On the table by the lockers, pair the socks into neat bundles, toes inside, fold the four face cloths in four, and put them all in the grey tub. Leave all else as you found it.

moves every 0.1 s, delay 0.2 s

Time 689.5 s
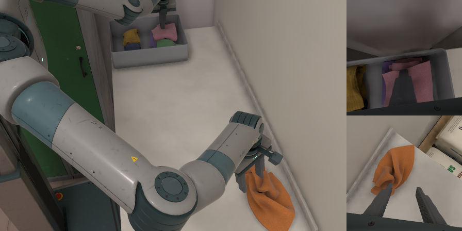C547 R555720386521598503422518440060e490628320 L484742636496597526599500515000e452662542

L502507500
L498499500
hold
hold
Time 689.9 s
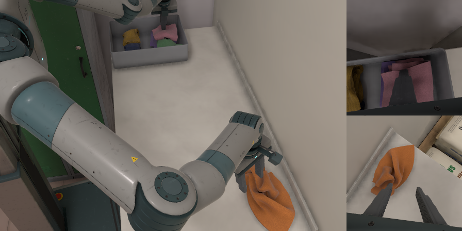C547 R555720386521598503422518440060e490628320 L485744636496597526599500515000e451662544

hold
hold
hold
L498491499500500500515
L497482498499500500540
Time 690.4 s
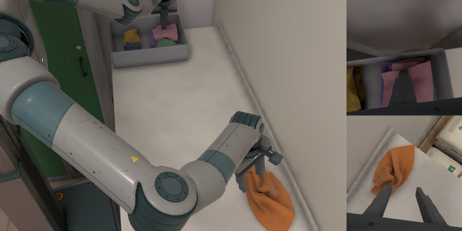C547 R555720386521598503422518440060e490628320 L485744636496597526599500515000e451662544

L496471496499500500534
L493465493500500500536
L489462489500500500500
L485464485500500500524
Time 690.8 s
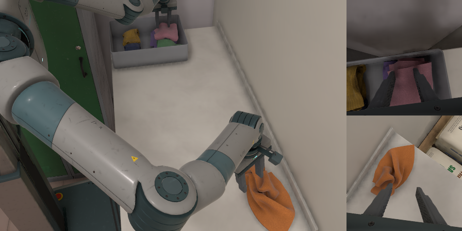C547 R555720386521598502422518440060e490628320 L484739636496597525599500515046e453661542

L483470483
L482477482499500500510
L483484484
L486489487
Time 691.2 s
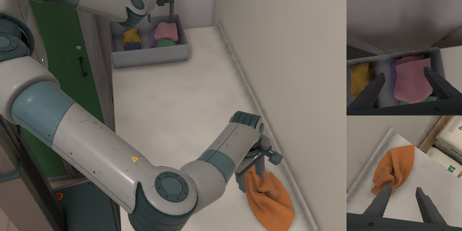C547 R555720386521598502422518440060e490628320 L481728632497597526599499515099e457660533

hold
L494497496
hold
hold
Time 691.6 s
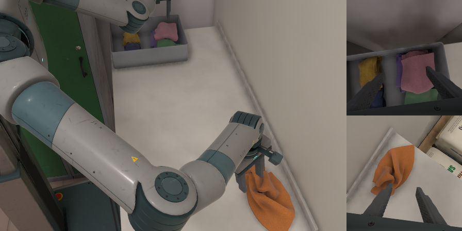C547 R555720386521598503422518440060e490628320 L476723627497597525599499515110e459661528

hold
hold
L510508495507500501488
L520516489515500503475
L528524483520500504500
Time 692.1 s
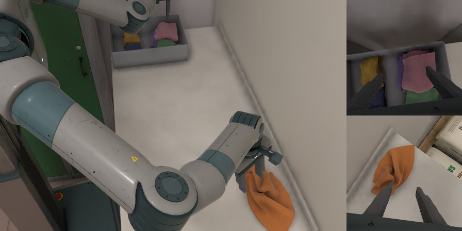C547 R555720386521598503422518440060e490628320 L476723627496597525599500515107e459662526

L530523482521500504500
L522516487516500502500e496515467
hold
L503503499
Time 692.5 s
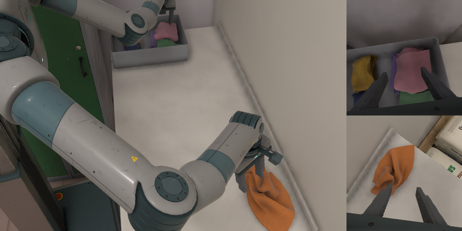C547 R555720386521598502422518440060e490628320 L483730623493590542599501516085e457668515

hold
hold
hold
L505509502505500501503
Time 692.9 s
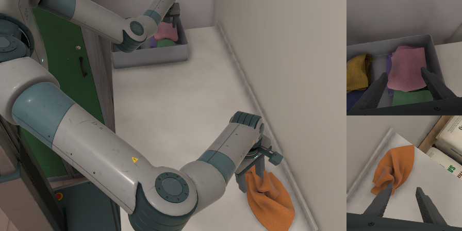C547 R555720386521598502422518440060e490628320 L486732621492587549599500515085e457670510

L510519505510500502500
L509528509511500502500
L504530511508500501500
L500522509
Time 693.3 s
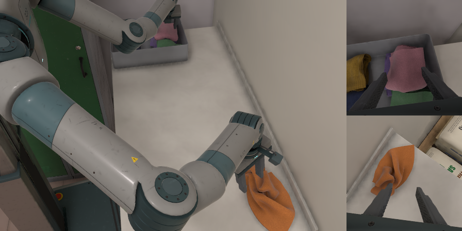C547 R555720385521598503422518440060e490628320 L488734621491584553599500516088e455671510

L499512505502501500500
hold
hold
hold
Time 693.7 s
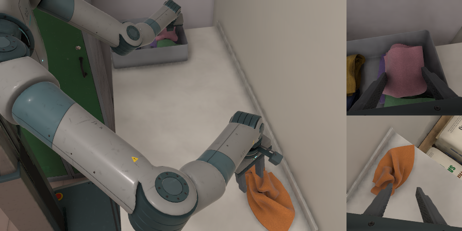C547 R555720386521598503422518440060e490628320 L489743624491580559599500516088e452675512

hold
L498501501
L498503501
L498504502
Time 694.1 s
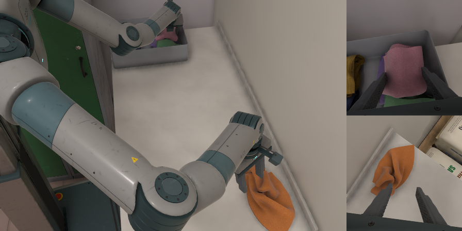C547 R555720385521598503422518440060e490628320 L489743624491580559599500515088e452675512

L498506502
L498506502
L498506502
L499504502
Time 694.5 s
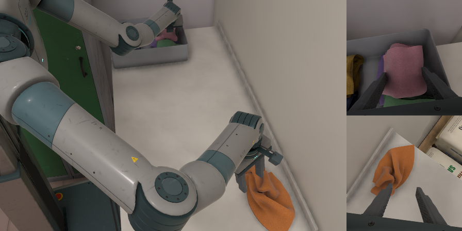C547 R555720386521598503422518440060e490628320 L489744624491580559599500515088e451676513

hold
hold
hold
L498500500500500500490
